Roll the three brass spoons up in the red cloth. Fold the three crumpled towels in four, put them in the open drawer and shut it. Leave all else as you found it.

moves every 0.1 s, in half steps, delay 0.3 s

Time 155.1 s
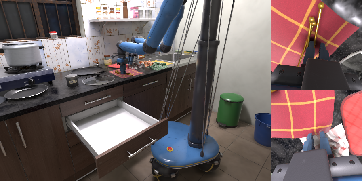C522 R480582636475594478434500575018e560541605 L468591585500600500447500415015e520529525

L502500500
L504500502
L504500504
L504500504498500500500
hold
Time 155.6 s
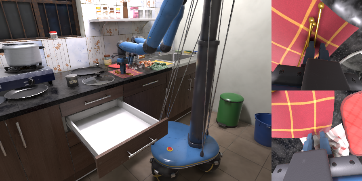C522 R480582636475594478434500575018e560541605 L468591585500600500447500415015e521529525

L500498500
hold
hold
hold
hold
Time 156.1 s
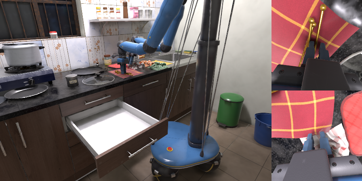C522 R480582636475594478434500575018e560541605 L469591586500600499447499415015e521529526

L498502500
L498506500
L498506500502498500500
L500506500
L500504500
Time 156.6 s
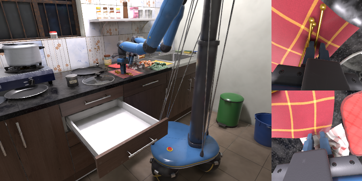C522 R480582636475594478434500575018e560541605 L468591586500600499447499415015e521529526

hold
hold
L500498502500502500494
hold
hold
L500500500500500500496
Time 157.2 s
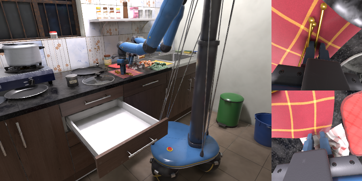C522 R480582636475594478434500575018e560541605 L468592586500600500447500415015e520529525

L500500500500500500497
hold
hold
L500500500500500500497
L502500500500500500504
hold
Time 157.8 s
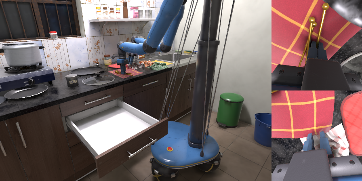C522 R480582636475594478434500575018e560541605 L468592586500600500447500415006e520529526

hold
L500492498
L498486496
L498484496
L500482496498500500500
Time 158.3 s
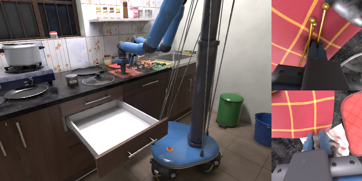C522 R480582636475594478434500575018e560541605 L468592586500600500447500415006e521529525

L500478500
L502476504
L502476504
L502476502
L502484502
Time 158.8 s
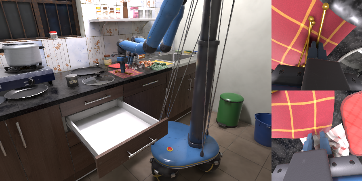C522 R480582636475594478434500575018e560541605 L468587586500600499447500415006e521529526

hold
hold
hold
R506492499496500504500 L502498504500484500500
R510486501493500509500 L505498506500468500500
R512484501491500511500 L507498507500464500500
